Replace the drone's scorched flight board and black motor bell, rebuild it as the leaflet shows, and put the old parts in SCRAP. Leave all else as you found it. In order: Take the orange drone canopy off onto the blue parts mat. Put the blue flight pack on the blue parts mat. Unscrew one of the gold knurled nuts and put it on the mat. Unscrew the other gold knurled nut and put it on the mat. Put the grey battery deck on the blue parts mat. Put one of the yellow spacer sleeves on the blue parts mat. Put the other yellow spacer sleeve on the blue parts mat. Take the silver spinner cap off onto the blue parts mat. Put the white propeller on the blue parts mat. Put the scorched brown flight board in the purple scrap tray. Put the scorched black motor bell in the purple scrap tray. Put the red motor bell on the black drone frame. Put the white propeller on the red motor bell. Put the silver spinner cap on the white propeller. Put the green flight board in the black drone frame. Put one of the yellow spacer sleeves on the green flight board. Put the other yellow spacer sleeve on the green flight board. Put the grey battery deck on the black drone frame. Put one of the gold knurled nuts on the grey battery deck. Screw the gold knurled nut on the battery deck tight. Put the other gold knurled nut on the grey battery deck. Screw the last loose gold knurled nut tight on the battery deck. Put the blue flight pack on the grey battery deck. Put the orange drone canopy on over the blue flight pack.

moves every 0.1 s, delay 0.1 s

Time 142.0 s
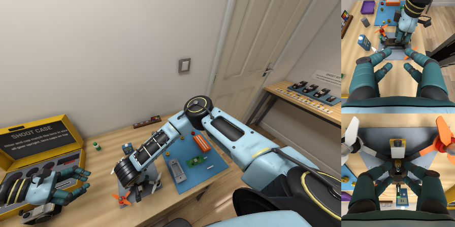C541 R463649302489597524409500459023t518480631i519520631m481519631r481481631e528562322 L423616286572562532541500409025t519521631i519479631m481479631r481521631e381562195

hold
R502500499
hold
Rt500505500i500496500m500496500r500504500
hold
Rt500505500i500496500m500496500
Rt500505500i500496500m500496500r500504500
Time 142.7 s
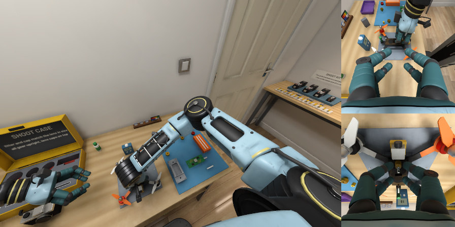C541 R463649302489597524409500459016t518484631i519517631m481516631r481483631e528562322 L423616286572561532541500409025t519521631i519479631m481479631r481521631e381562195

Rt500505500i500496500m500496500r500504500
Rt500505500i500496500m500496500r500504500
Rt500501500i500501500m500496500r500504500
Rm500496501r500504501
Rt500499499m500496500r500504500
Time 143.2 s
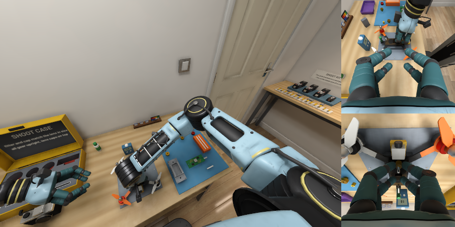C541 R463649302489597524409500459011t518488632i519515631m481511631r481489631e528562322 L423616286572562532541500409025t519521631i519479631m481479631r481521631e381562195

Rm500495500r500504500
Rm500495500r500505500
Rt500502499i500497499m500498499r500502499
Rt500505498i500492497m500494497r500506497
Rt500507497i500489496m500491495r500509495
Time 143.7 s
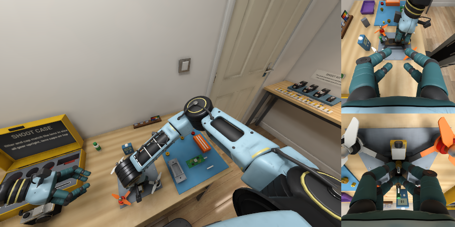C541 R463649302489597524409500459011t518488631i519515631m481507631r481493631e528562322 L423616286572561532541500409025t519521631i519479631m481479631r481521631e381562195

R501498500t500506499i500492498m500493497r500507497
R501493500t500505499i500493498
R501486500m500494497
R501481500t500505498i500492497m500493497r500507497
R501479500
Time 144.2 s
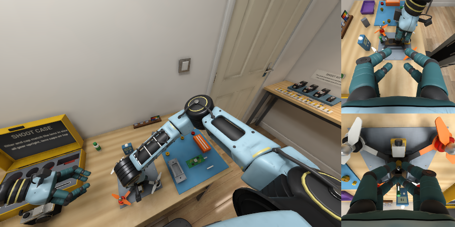C541 R463646302489597524409500459008t518489631i519514631m481506630r481493630e529561322 L423616286572561532541500409025t519521631i519479631m481479631r481521631e381562195

R503478501
R505477505
R512482516t500505498i500491497
R520489527
R528498539e537492510
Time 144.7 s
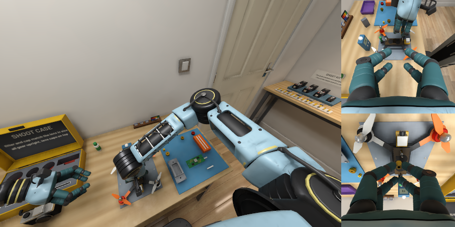C541 R465638305489597524409500459008t518489631i519514631m481506630r481494630e533556324 L423616286572561532541500409025t519521631i519479631m481479631r481521631e381562195

R533506546e540492509
R536511549
R536512550
R536512550
R536512550
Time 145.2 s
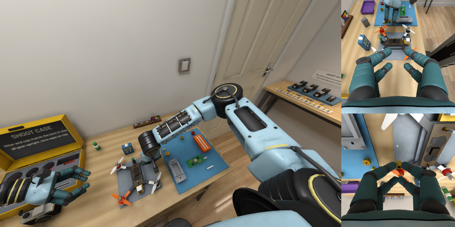C542 R479641325489597523409499459008t518489631i519514631m481506630r481494630e550553328 L423616286572561532541500409025t519521631i519479631m481479631r481521631e381562194

R537513550
R537513550
R537513550e524500497
R535512549e519500497
R533513545e515503497
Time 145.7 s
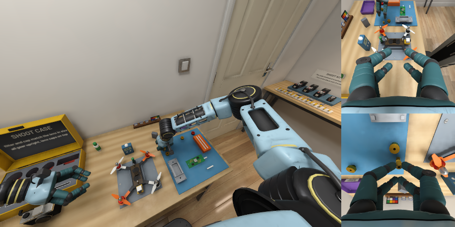C542 R494647348489597523409499459008t518489631i519514631m481506630r481494630e565555327 L423616286572562532541500409025t519521631i519479631m481479631r481521631e381562194

R528515539
R521518527
R513519516
R506517506
R502514501
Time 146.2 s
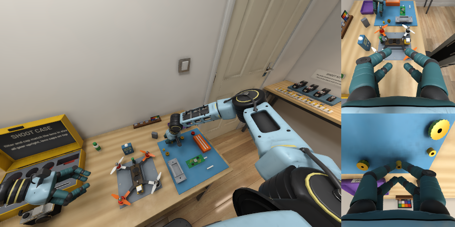C542 R504654361489597523409499459008t518489631i519514631m481506630r481494630e570557326 L423616286572562532541500409025t519521631i519479631m481479631r481521631e381562194

R500508499
hold
hold
R501500500t500504498i500494497m500494497r500506497 L509503504
Rt500501499i500498499m500498499r500502499 L518507510
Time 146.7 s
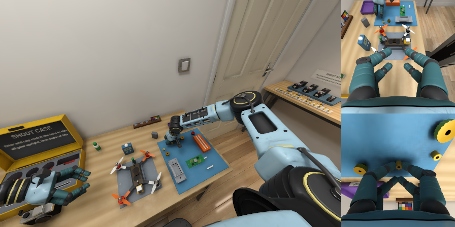C541 R504657362489597524409500459008t518489631i519514631m481506630r481494630e569559326 L423616286572562532541500409025t519521631i519479631m481479631r481521631e381562194

Rt500499500i500501500m500501500r500499500 L531512517e498511522
R501499500t500497500i500503500m500503500r500497500 L541516523e499516530
R500492499t500495500i500505500m500505500r500495500 L549518527
R500484496500501500500t500490500i500509500m500512500r500489500 L553520529
R496476485499503500500t500494500i500505500 L554521529
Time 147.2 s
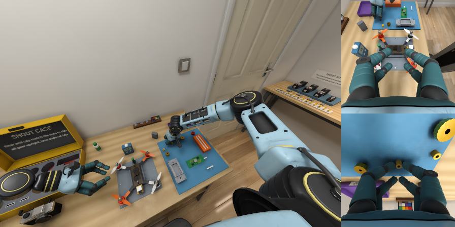C542 R504656362489597524409500459016t518485630i519517631m481509631r481490630e569559326 L438622295572562532540500409025t519521631i519479631m481479631r481521631e381568204

R492472471499505499500i500501500m500509500r500492500 L552521528
R488474456499507499500 L546521525
R485479446499509499500 L538520520
R483483440498511500500e488493503 L526519514
R481484438498513500500 L516516508
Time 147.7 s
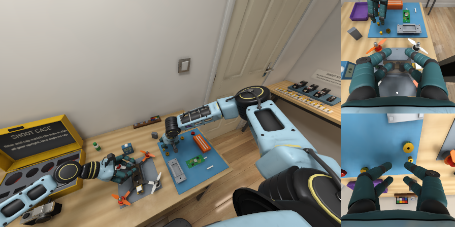C542 R500645346492597524405500468024t518480631i519520631m481520631r481481631e570555326 L458632307572561532540500408025t519521631i519479631m481479631r481521631e385578222

R481484437498513500500 L508510503500499500500
R482484437498513499500 L503505500
R482485437497513499500
R483486439497512500500e466501503
R484489445498510500500 Le499497503
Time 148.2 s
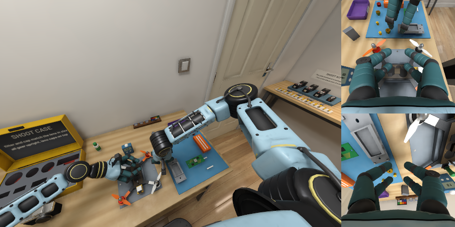C542 R492639319497597522401500487023t518480631i519520631m481520631r481480631e561553327 L461635309572561532541500409025t519521631i519479631m481479631r481521631e387581226

R487493453499507500500
R491500465499505500500
R495505477
R498505488
R499503495
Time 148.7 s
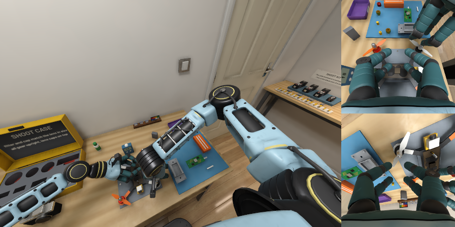C542 R487637303499598521400500497023t518480631i519520631m481520631r481480631e549555328 L461635309572561532541500409025t519521631i519479631m481479631r481521631e387580226

hold
R501500499
hold
R501501500 L501500499
R500509499500501500500 L500506499
R499518499 L499514499
R500522499 L498521499
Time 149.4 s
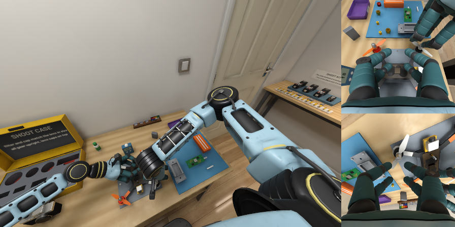C542 R486639302499598521400500497023t518480631i519520631m481520631r481480631e547556327 L461636309572561532541500409025t519521631i519479631m481479631r481521631e387580226

R500521500 L499525499
R501513499 L500526499
R501506499 L501525499
L501522499500500501500
L501518500
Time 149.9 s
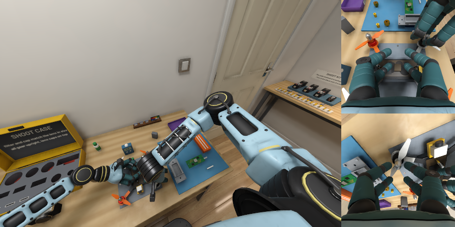C542 R486646302500598521400500497023t518480631i519520631m481520631r481480631e546561327 L461646308572561532541500409025t519521631i519479631m481479631r481521631e390585226

L500513499
L500513499
hold
Lm500500501r500501502
hold
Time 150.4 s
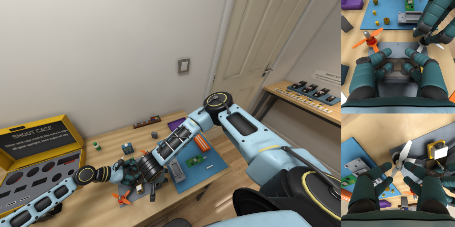C541 R486646303499598521400500497023t518480631i519520631m481520631r481480631e545561328 L460648310572561533541500409025t519521631i519479631m481479630r481521630e390587228

Lr500500502
Lm500499502
R498500502 Lr500500502
hold
R498500502 Lr500500502
hold
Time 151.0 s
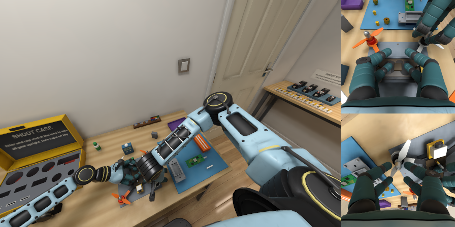C541 R485646303499598521400500497023t518480631i519520631m481520631r481480631e545561328 L460648310572561533541500409025t519521631i519479631m481479631r481521631e390587228

hold
Rt500504500i500496500m500496500r500504500
hold
Ri500496500
Rt500504500i500496500m500496500r500504500 Lr500501502
Ri500496500m500496500
Rt500504500i500496500r500504500
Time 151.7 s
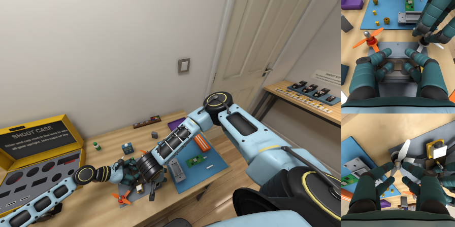C541 R485646303499598521400500497014t518485631i519515631m481515631r481485631e545561328 L460648310572561532541500409025t519521631i519479631m481479631r481521631e390587228

Rt500499500i500496500m500496500r500504500
Ri500501500m500496500
Ri500501500r500504500
Rm500496500 Lm500498502
Rm500496500r500504500
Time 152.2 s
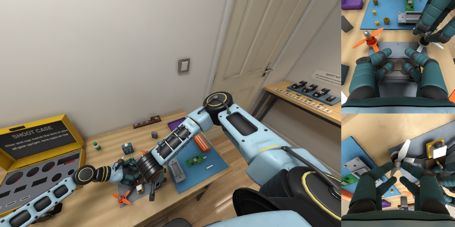C541 R485646303499598521400500497013t518485631i519514631m481510631r481490631e545561328 L460648310572561532541500409025t519521631i519479631m481479631r481521631e390587228

Rt500499500m500496500r500504500
Rm500496500 Lm500498501
Rt500504498i500492497m500493497r500506497
Rt500521490i500469482m500472481r500528481
Rt500503501i500498500m500498500r500503500
Rt500509497i500483492m500483491r500517491 Lm500497501
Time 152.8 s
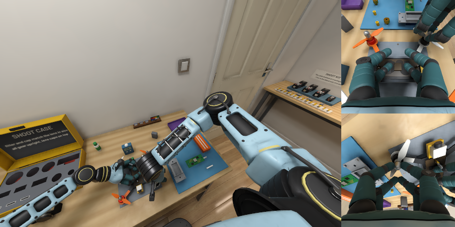C541 R485646303499598521400500497008t518487629i519511630m481505630r481494630e545561328 L460648310572561533541500409025t519521631i519479631m481479631r481521631e390587228

Rt500523487i500464474m500464472r500535472
Rt500535473i500452451m500454447r500546448
Rt500533474i500453452m500455448r500545449
Rt500533475m500454448r500545449
R499497502i500453451
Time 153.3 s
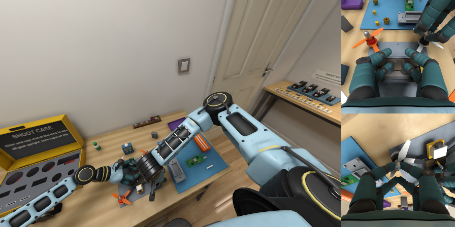C541 R485646303499598521400500497005t518489629i519510630m481504630r481495630e545561328 L460648310572561532541500409025t519521631i519479631m481479631r481521631e390587228

R499496502t500532476 Lr500502501
R499494502
R499493501 Lm500497501
R499492501
hold
R500498501t500531478
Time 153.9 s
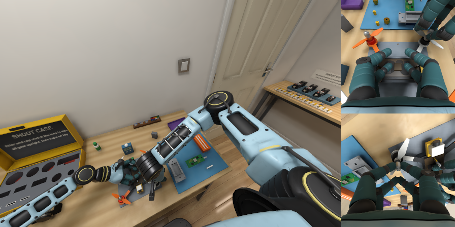C541 R485644303499598521400500497005t519490628i519511630m481504630r481495630e545560328 L460648310572561533541500409025t519521631i519479631m481479631r481521631e390587228

hold
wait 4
R499501501
R499502501
hold
hold
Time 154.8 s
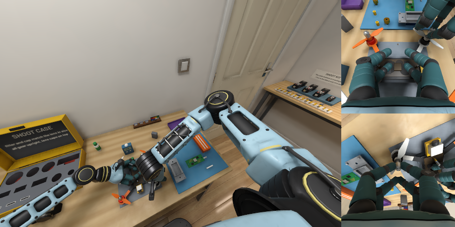C541 R485644303499598521400500497005t519490628i519511630m481504630r481495630e545560328 L460648310572561533541500409025t519521631i519479631m481479631r481521631e390587228

Ri500452449
Lm500496501r500503502
hold
R500496502t500528483i500455458m500457456r500543457 L500510499
R500488504t500523487i500459466m500461465r500539466 L500503499
R500483512500498500500t500518492i500464475m500466474r500534475e508485502 L500494499m500497502
R501486525500496500500t500513495i500471483m500473482r500527483 L500485499
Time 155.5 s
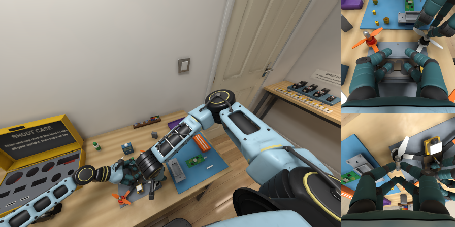C541 R485641303499598521400500497006t519489629i519511630m481504630r481495630e546559328 L460648309572562532541500409025t519521631i519479631m481478631r481520631e390586228

R502494539500493500500t500510497i500476487m500477487r500522487 L496474496
R504505551500490500500t500510497i500479489m500480489r500520489 L489466490m500502499r500499499
R504512559500488500500t500510497i500482491m500481490r500519490 L478462484e484475479
R504517564501486500500t500509496i500484492m500482490r500517491 L467463479m500503499
R503518566501485500500t500509496i500485492m500483491 L458464475r500499499
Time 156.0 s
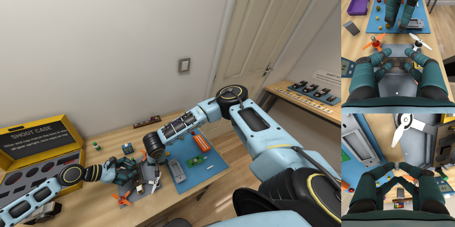C542 R486642323497598520401500484007t518486631i519510630m481505631r481494630e554555328 L455635305571562533541500409025t519521631i519479631m481478632r481522632e386580222

R503518566501485500500i500486493m500484491r500516492e505504500 L454466472
R503518563501486501500t500508497m500485492r500515492 L453467471e491473460
R503519559501488501500 L454468471e495474462
R503521548501491501500i500487494r500515493 L456469473
R503525532501494500500 L460475475
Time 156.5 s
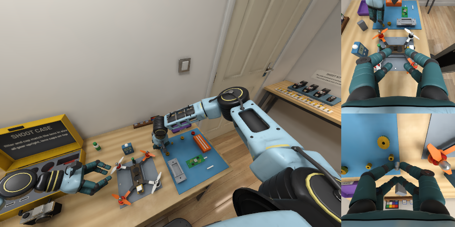C542 R487650351493598518407500464008t518486630i519510630m481505631r481494630e557557328 L435621293571562533541501409025t519521631i519479631m481479631r481521631e381568204

R502524517501496500500r500514493 L467483479
R501520506m500486493 L477493485
R500514501 L486500491
R501508499 L494502495
hold
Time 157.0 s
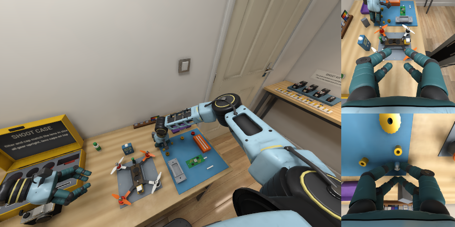C541 R488658358492598519409500459008t519486630i519510630m481505631r481494631e554563328 L423616287572562532541500409025t519521631i519479631m481479631r481521631e381562195

L500501501
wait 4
L501500501
hold
hold
hold
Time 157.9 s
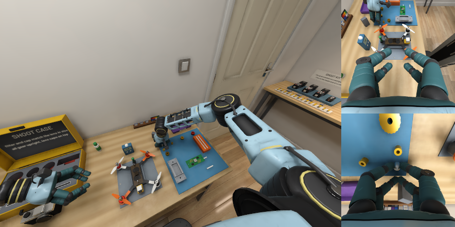C541 R487658358492598518409500460008t518486630i519510630m481505631r481494631e553563328 L423616287572562532541500409025t519521631i519479631m481479631r481521631e381562196

Rt500504498i500493497m500492496r500508496
R501506499500501501500t500501500i500499500m500499500r500501500
Rt500498500i500502500m500502500r500498500
R501505499500500501500t500496501i500505501m500504500r500496500
R501499499t500492501i500508501m500511500r500489500
R501492499t500490502i500511502m500512500r500488500 L501500500
R502483500t500489502i500512502m500510500 L501500500
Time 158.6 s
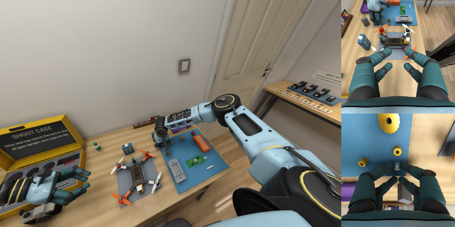C541 R487658357492598518408500460012t518484629i519512629m481510631r481490631e553563328 L423616287572562532541500409025t519521631i519479631m481479631r481521631e381562195

R502475499t500496501i500505501
R501474498t500503500i500501500
R501477499t500505500
R500486500m500501500
R501493500
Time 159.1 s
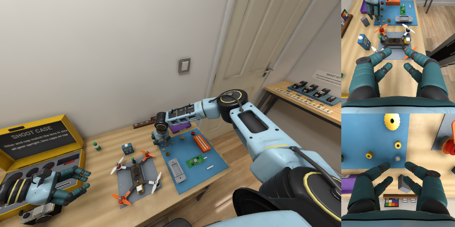C541 R488649357491598519408499460027t518478631i519521631m481519631r481480631e557558328 L423616286572562532541500409025t519521631i519479631m481479631r481521631e381562195

hold
hold
R501500499
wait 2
R501500498
R502499498
